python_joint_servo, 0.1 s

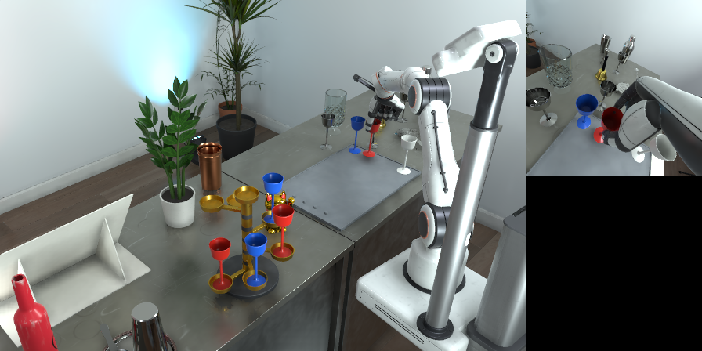R joints 33 38 74 -37 41 56, 715 -463 170, 25 7 -96, 23 -97 -1, 29, tips 21 30 176, 21 100 178, 9 61 98, -14 57 88, -30 57 79. Torso joints 585. Base. Camera -532 1072 1115, 67 -52 -53, -61 -79 0
arm.servo_j([0.581, 0.657, 1.285, -0.648, 0.710, 0.969])
arm.gripper.move(0.029)
arm.move_thumb(0.021, 0.030, 0.176)
arm.move_index(0.021, 0.100, 0.178)
arm.move_middle(0.009, 0.061, 0.098)
arm.move_ring(-0.014, 0.057, 0.088)
arm.move_little(-0.030, 0.057, 0.079)
torso.move(0.585)
base.move(0.000, 0.000, 0.000)

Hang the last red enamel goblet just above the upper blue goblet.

arm.servo_j([0.534, 0.546, 1.421, -0.703, 0.711, 1.055])
arm.gripper.move(0.014)
arm.move_thumb(0.022, 0.041, 0.175)
arm.move_index(0.023, 0.090, 0.176)
arm.move_middle(0.009, 0.061, 0.094)
arm.move_ring(-0.014, 0.058, 0.084)
arm.move_little(-0.030, 0.058, 0.076)
